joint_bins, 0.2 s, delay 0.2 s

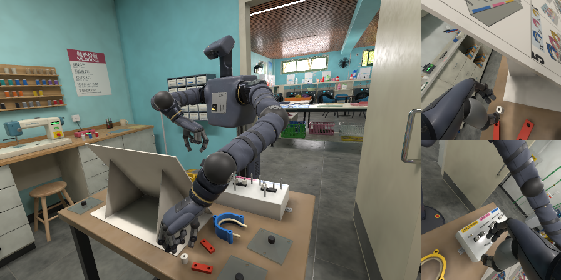R joints 86 -9 -84 62 116 -76 -63, 435 201 197, 1 0 -100, -65 76 0, 34, tips 15 22 125, 24 72 126, 6 71 125, -10 40 66, -21 39 60. L joints 67 48 -72 42 107 -52 -49, 669 454 52, -1 0 -100, -87 50 1, 26, tips 15 -26 125, 24 -67 126, 6 -67 125, -10 -40 66, -22 -39 60. Torso joints 753. Base. Camera 849 824 415, -60 -76 -25, -77 63 -7

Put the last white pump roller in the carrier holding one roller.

128 128 128 128 128 128 128 91 128 128 128 128 128 128 128 128 128 128 128 128 128 128 128 124 123 131 118 130 129 120 68 128 128 128 128 128 128 128 128 128 128 128 128 128 128 128 128 128 128 128
